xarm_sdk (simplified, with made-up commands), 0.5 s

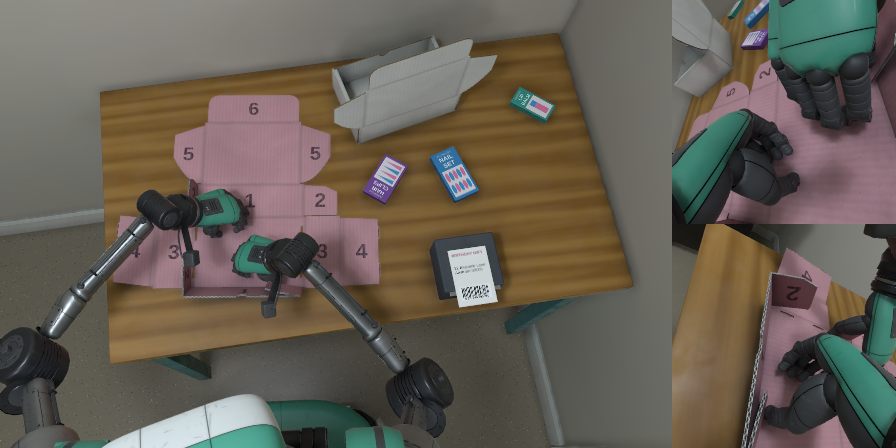R 446 -12 833, -4 -9 -100, 38 92 -10, 45, tips 15 17 125, 21 77 125, 4 77 126, -12 77 122, -28 79 109. L 552 59 818, -2 6 -100, -39 92 6, 23, tips 15 -28 124, 21 -64 125, 4 -67 125, -12 -66 122, -28 -69 109. Base. Camera 127 -153 2111, 31 -1 -95, -5 -100 0
right.set_servo_cartesian([445.5, -11.6, 833.3, -174.5, -0.5, 157.7])
right.set_gripper_position(398)
right.move_thumb(15.4, 16.7, 125.0)
right.move_index(21.2, 76.8, 125.3)
right.move_middle(3.9, 76.5, 125.5)
right.move_ring(-12.5, 77.4, 121.8)
right.move_little(-27.8, 78.7, 109.4)
left.set_servo_cartesian([551.7, 59.1, 818.1, 176.5, 0.1, -157.0])
left.set_gripper_position(203)
left.move_thumb(14.7, -27.6, 124.2)
left.move_index(21.1, -64.3, 124.9)
left.move_middle(4.0, -66.7, 125.1)
left.move_ring(-12.4, -66.3, 121.7)
left.move_little(-27.6, -68.5, 109.3)
base.move(0.0, 0.0, 0.0)

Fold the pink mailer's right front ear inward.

right.set_servo_cartesian([485.0, -54.8, 879.2, -186.3, -1.0, 157.8])
right.set_gripper_position(402)
right.move_thumb(15.3, 16.5, 124.0)
right.move_index(20.9, 77.0, 125.0)
right.move_middle(3.9, 77.0, 124.8)
right.move_little(-27.7, 78.8, 109.4)
left.set_servo_cartesian([552.0, 62.7, 795.6, 174.4, -0.2, -156.7])
left.set_gripper_position(346)
left.move_thumb(15.0, -27.8, 124.2)
left.move_index(19.6, -90.8, 126.9)
left.move_middle(3.7, -71.9, 127.8)
left.move_ring(-12.4, -66.6, 121.7)
left.move_little(-27.6, -68.6, 109.3)
base.move(0.0, -0.1, 0.0)
